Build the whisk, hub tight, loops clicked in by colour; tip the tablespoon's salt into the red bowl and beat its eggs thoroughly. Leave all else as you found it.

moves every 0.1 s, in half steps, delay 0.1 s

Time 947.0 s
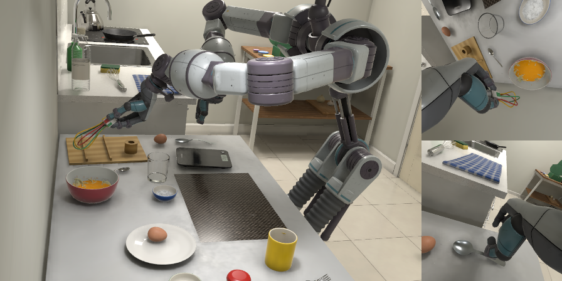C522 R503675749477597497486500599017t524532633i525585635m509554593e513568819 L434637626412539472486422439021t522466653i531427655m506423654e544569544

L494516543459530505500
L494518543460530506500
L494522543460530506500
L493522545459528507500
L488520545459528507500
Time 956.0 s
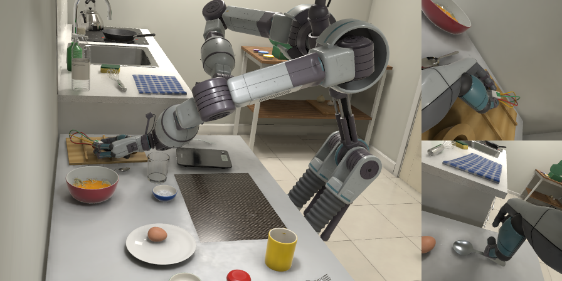C522 R503675749477597497486500599017t524532633i525585635m509554593e513568819 L411686682415524547543482588021t522466653i531427655m506423654e513604605

hold
hold
hold
hold
hold
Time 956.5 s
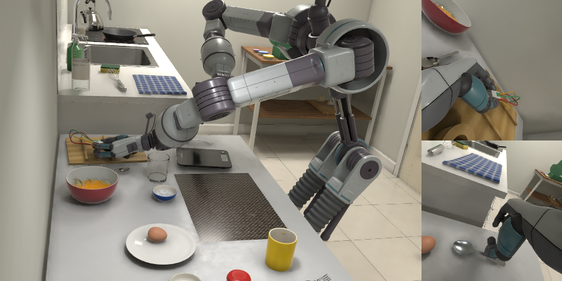C522 R503675749477597497486500599017t524532633i525585635m509554593e513568819 L411686682415524547543482588021t522466653i531427655m506423654e513604605

hold
hold
hold
hold
hold
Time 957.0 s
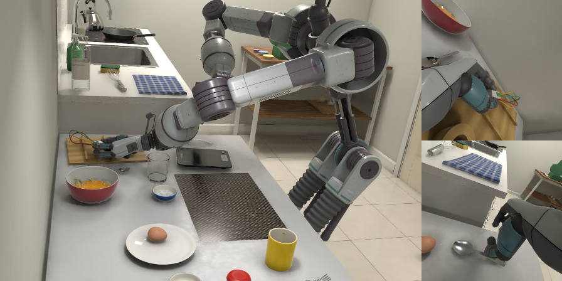C522 R503675749477597497486500599017t524532633i525585635m509554593e513568819 L411686682415524547543482588021t522466653i531427655m506423654e513604605

hold
hold
Lt501478493i499510496m500511495
Lt500493499i500503499m500503499
Lt500501500i500499500m500499500
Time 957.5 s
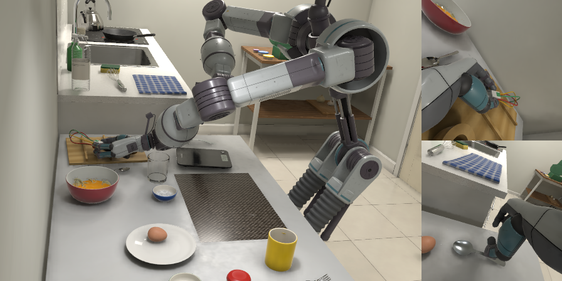C522 R503675749477597497486500599017t524532633i525585635m509554593e513568819 L411686682415524547543482588021t522466653i531427654m506423654e513604605

hold
Li500499500
Lt501500500i500499500m500500499
Lt501503500i500496500m500497500
Lt500506500i500489500m500493500
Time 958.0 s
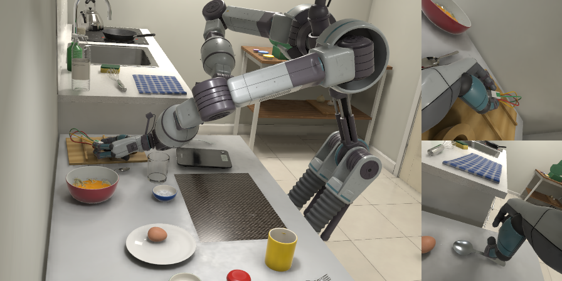C522 R503675749477597497486500599017t524532633i525585635m509554593e513568819 L411686682415524547543482588026t522469653i531425655m506420655e513604605

Lt500509500i499486500m500488500
Lt499509500i499486500m500489500
Lt500509500i499488500m500489500
Li500492500
Lt500502500
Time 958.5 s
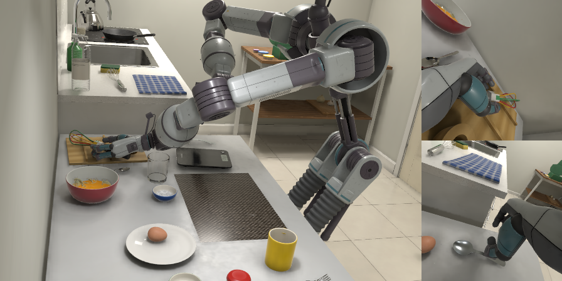C522 R503675749477597497486500599017t524532633i525585635m509554593e513568819 L411686682415524547543482588052t521480653i530407655m506407655e513604605

hold
hold
hold
hold
hold
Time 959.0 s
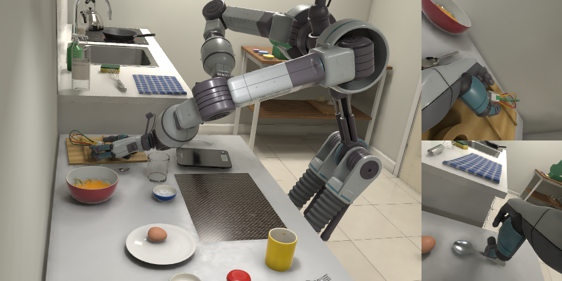C522 R503675749477597497486500599017t524532633i525585635m509554593e513568819 L411686682415524547543482588058t521482653i530403655m506403655e513604605

L500498500
hold
L500496500
hold
hold
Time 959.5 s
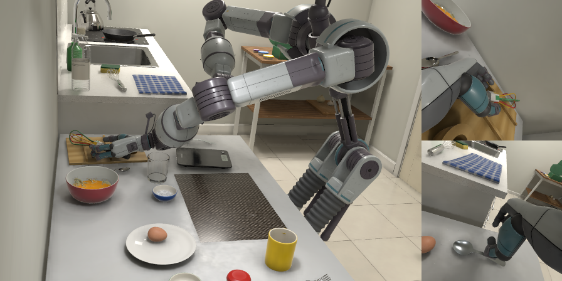C522 R503675749477597497486500599017t524532633i525585635m509554593e513568819 L411685682415524547543482588058t521482653i530403655m506403655e513604605

L500498500
hold
hold
hold
hold
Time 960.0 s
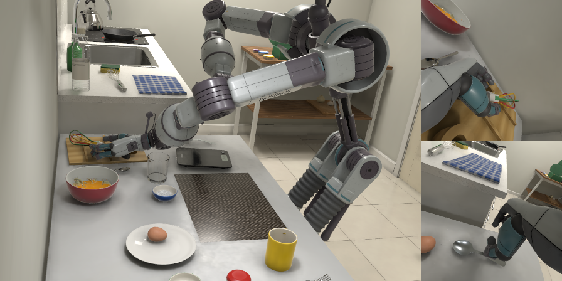C522 R503675749477597497486500599017t524532633i525585635m509554593e513568819 L411685682415524547543482588058t521482653i530403655m506403655e513604605

hold
hold
hold
hold
hold
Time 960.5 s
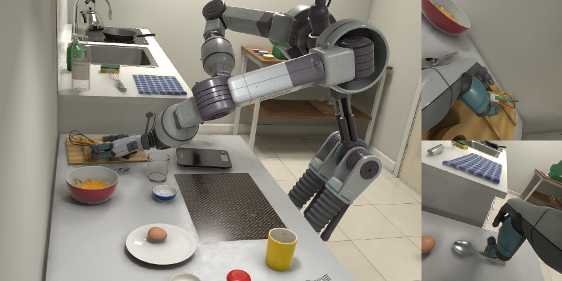C522 R503675749477597497486500599017t524532633i525585635m509554593e513568819 L411685682415524547543482588058t521482653i530403655m506403655e513604605

hold
hold
hold
hold
hold
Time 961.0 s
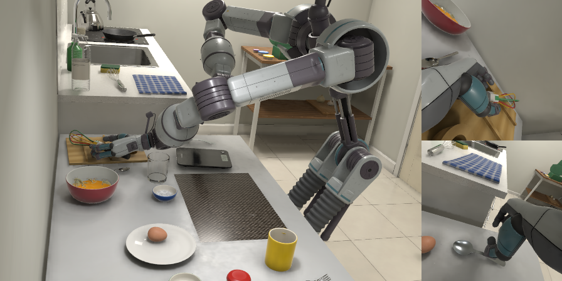C522 R503675749477597497486500599017t524532633i525585635m509554593e513568819 L411685682415524547543482588058t521482653i530403655m506403655e513604605

hold
hold
hold
hold
hold
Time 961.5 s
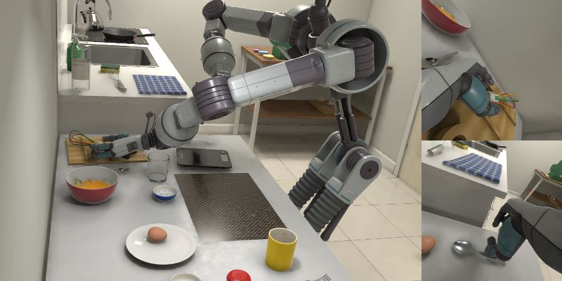C522 R503675749477597497486500599017t524532633i525585635m509554593e513568819 L411685682415524547543482588058t521482653i530403655m506403655e513604605

hold
hold
hold
hold
hold
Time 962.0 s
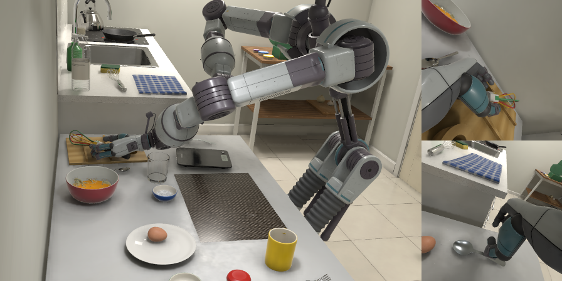C522 R503675749477597497486500599017t524532633i525585635m509554593e513568819 L411685682415524547543482588058t521482653i530403655m506403655e513604605

hold
hold
hold
hold
hold
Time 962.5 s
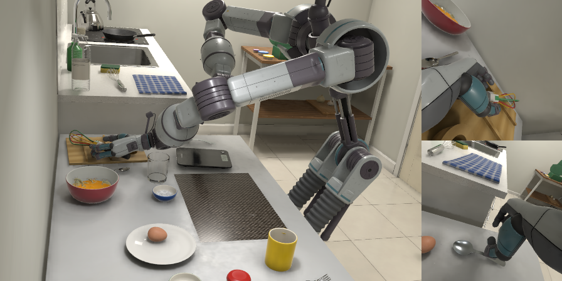C522 R503675749477597497486500599017t524532633i525585635m509554593e513568819 L411685682415524547543482588058t521482653i530403655m506403655e513604605

hold
hold
hold
hold
hold
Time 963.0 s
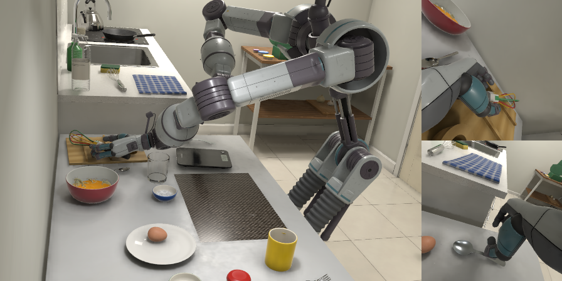C522 R503675749477597497486500599017t524532633i525585635m509554593e513568819 L411685682415524547543482588058t521482653i530403655m506403655e513604605

hold
hold
hold
hold
hold
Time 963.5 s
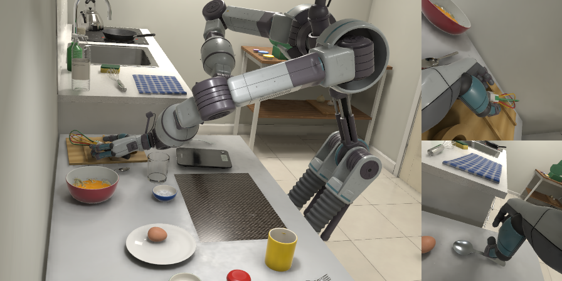C522 R503675749477597497486500599017t524532633i525585635m509554593e513568819 L411685682415524547543482588058t521482653i530403655m506403655e513604605

hold
hold
hold
hold
hold
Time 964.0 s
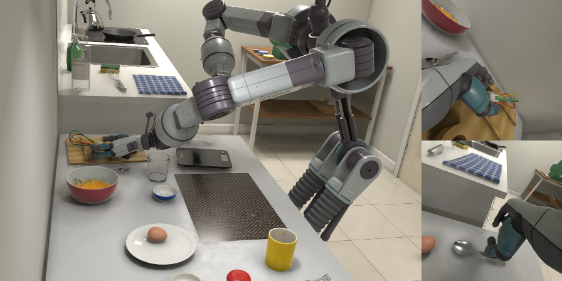C522 R503675749477597497486500599017t524532633i525585635m509554593e513568819 L411685682415524547543482588058t521482653i530403655m506403655e513604605

hold
hold
hold
hold
hold
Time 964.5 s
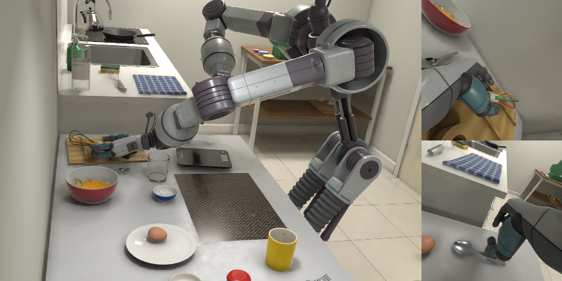C522 R503675749477597497486500599017t524532633i525585635m509554593e513568819 L411685682415524547543482588058t521482653i530403655m506403655e513604605

hold
hold
hold
hold
hold
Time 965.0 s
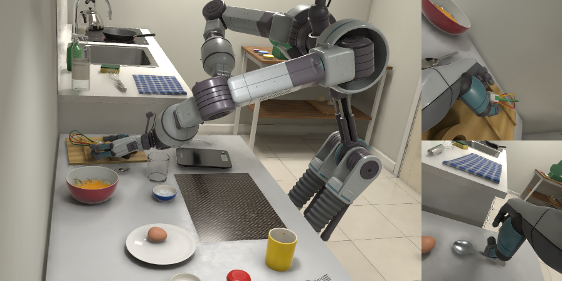C522 R503675749477597497486500599017t524532633i525585635m509554593e513568819 L411685682415524547543482588058t521482653i530403655m506403655e513604605

hold
hold
hold
hold
hold
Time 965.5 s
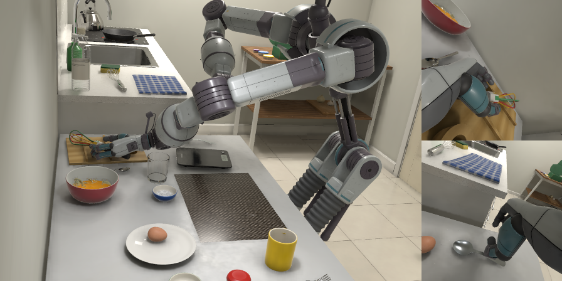C522 R503675749477597497486500599017t524532633i525585635m509554593e513568819 L411685682415524547543482588058t521482653i530403655m506403655e513604605

hold
hold
hold
hold
hold
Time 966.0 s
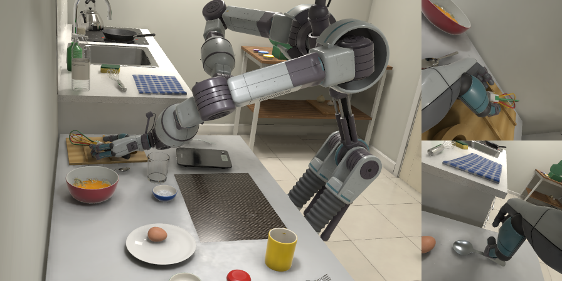C522 R503675749477597497486500599017t524532633i525585635m509554593e513568819 L411685682415524547543482588058t521482653i530403655m506403655e513604605

hold
hold
hold
L500492500
L500480500
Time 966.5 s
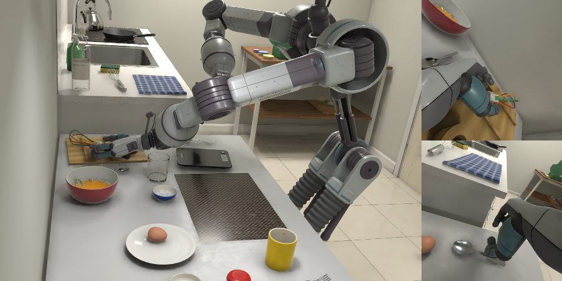C522 R503675749477597497486500599017t524532633i525585635m509554593e513568819 L411685682415524547543482588058t521482653i530403655m506403655e513604605

L500460500
L503448500
L511438502497500495500
L525434504491500491500
L543432506485502486500
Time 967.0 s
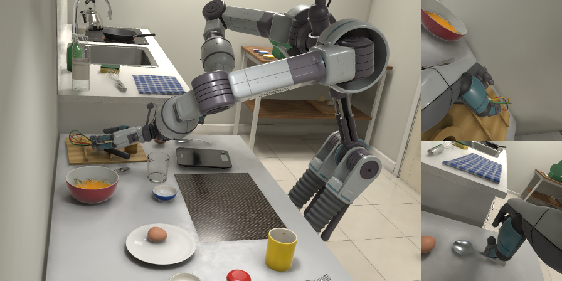C522 R503675749477597497486500599017t524532633i525585635m509554593e513568819 L412675682415526546543482589058t521482653i530403655m506403655e512596601

L559436507480502480500e491418477
L570436509478502476500e491412484
L574438511475502476500
L574438511474502474500
L573440509474502474500
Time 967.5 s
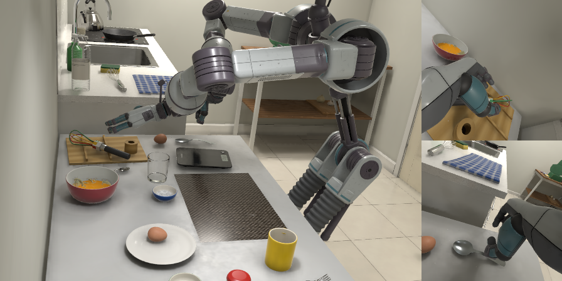C522 R503675749477597497486500599017t524532633i525585635m509554593e513568819 L427659684422547541541490590058t521482653i530403655m506403655e510576596

L569442510475502476500e495416511
L563450509479502478500e495400531
L547462508483502483500e497402537
L531474505489500488500e499426533
L516490501494500492500
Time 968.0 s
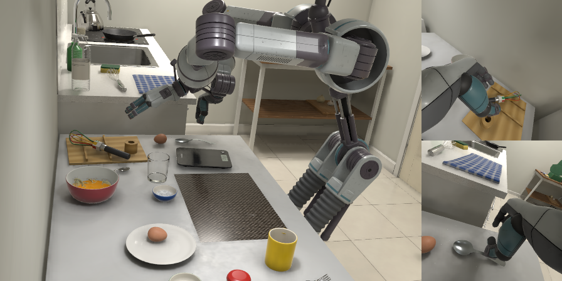C522 R503675749477597497486500599018t524532633i525585635m509554593e513568819 L445646685433568531542499591058t521482653i530403655m506403655e509553600

hold
hold
hold
hold
hold
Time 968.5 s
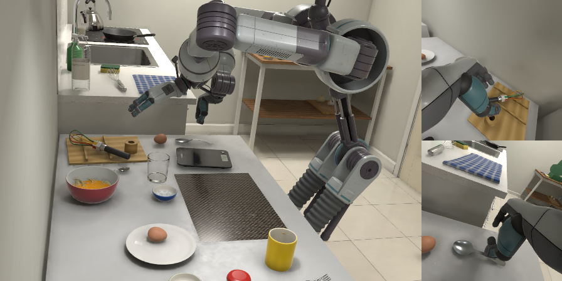C522 R503675749477597497486500599018t524532633i525585635m509554593e513568819 L447644685436571530542500591058t521482653i530403655m506403655e509549602

hold
hold
hold
hold
hold
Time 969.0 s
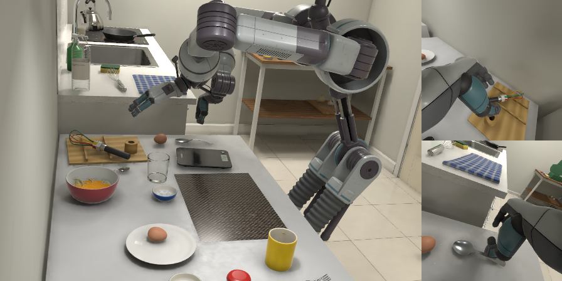C522 R503675749477597497486500599017t524532633i525585635m509554593e513568819 L447644686436571530542500591058t521482653i530403655m506403655e509549602

hold
hold
hold
hold
hold
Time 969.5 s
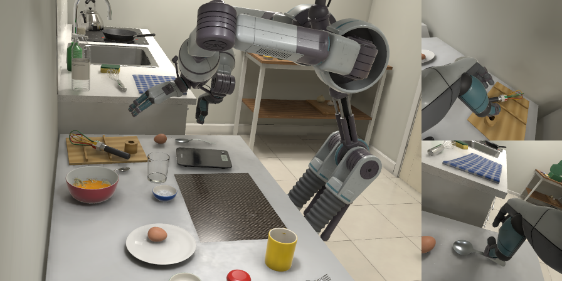C522 R503675749477597497486500599017t524532633i525585635m509554593e513568819 L447644686436571530542500591058t521482653i530403655m506403655e509549602

hold
hold
hold
hold
hold
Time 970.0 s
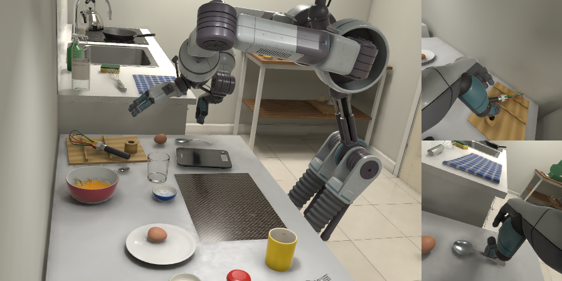C522 R503675749477597497486500599017t524532633i525585635m509554593e513568819 L447644686436571530542500591058t521482653i530403655m506403655e509549602

hold
hold
hold
hold
hold
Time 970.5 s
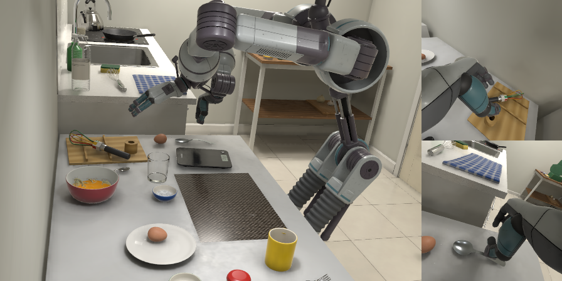C522 R503675749477597497486500599017t524532633i525585635m509554593e513568819 L447644686436571530542500591058t521482653i530403655m506403655e509549602

hold
hold
hold
hold
hold
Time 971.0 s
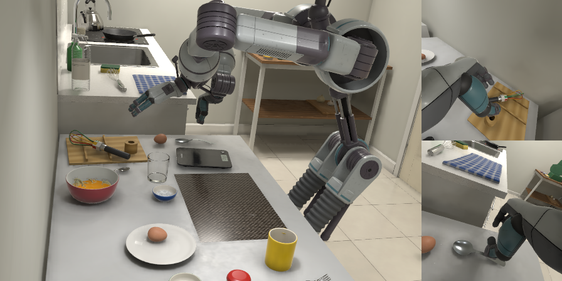C522 R503675749477597497486500599017t524532633i525585635m509554593e513568819 L447644686436571530542500591058t521482653i530403655m506403655e509549602

hold
hold
hold
hold
hold
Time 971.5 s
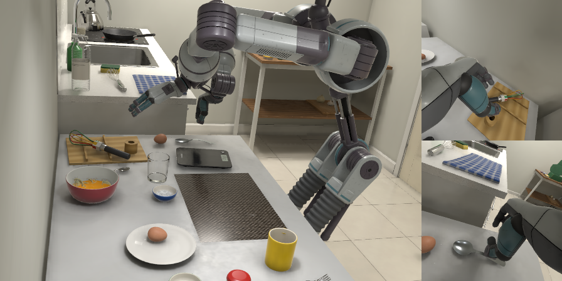C522 R503675749477597497486500599017t524532633i525585635m509554593e513568819 L447644686436571530542500591058t521482653i530403655m506403655e509549602

hold
hold
hold
hold
hold
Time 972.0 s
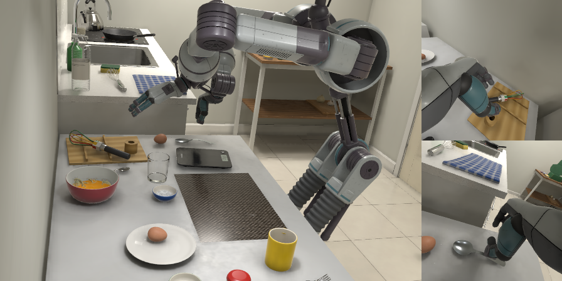C522 R503675749477597497486500599017t524532633i525585635m509554593e513568819 L447644686436571530542500591058t521482653i530403655m506403655e509549602

hold
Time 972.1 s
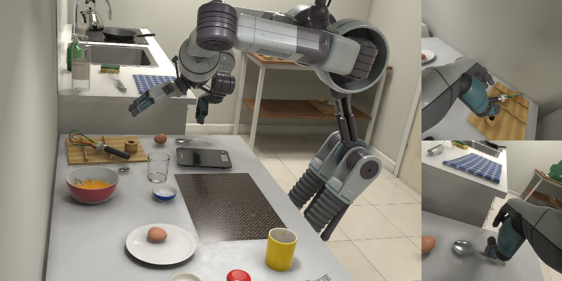C522 R503675749477597497486500599017t524532633i525585635m509554593e513568819 L447644686436571530542500591058t521482653i530403655m506403655e509549602

hold
hold
hold
hold
hold
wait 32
done
